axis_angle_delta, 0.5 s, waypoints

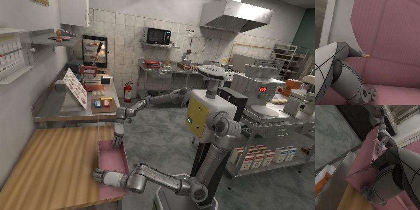R 625 -130 31, 34 13 -93, -1 99 13, 7, tips 17 42 132, 25 65 134, 7 66 134, -11 67 130. L 713 93 24, 36 -80 -47, -89 -16 -42, 43, tips 15 -28 132, 25 -88 135, 7 -86 135, -11 -80 131. Base. Camera 731 831 785, -33 -85 -40, -94 31 13

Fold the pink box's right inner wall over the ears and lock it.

right position: 0.1 0.2 -0.9; rotation: -1.00 0.00 0.00 15.8; gripper: 0.0; thumb: 0.0 3.0 -1.6; index: -0.2 -1.5 -0.5; middle: 0.0 -0.8 -0.3; ring: 0.0 -0.3 0.0
left position: 0.2 -0.1 -1.8; rotation: 0.96 -0.28 0.05 0.9; gripper: 5.6; thumb: -0.3 1.5 0.2; index: 0.0 0.3 0.0; middle: 0.0 0.1 0.0; ring: 0.0 0.0 0.0
base: 0.0 0.0 0.0
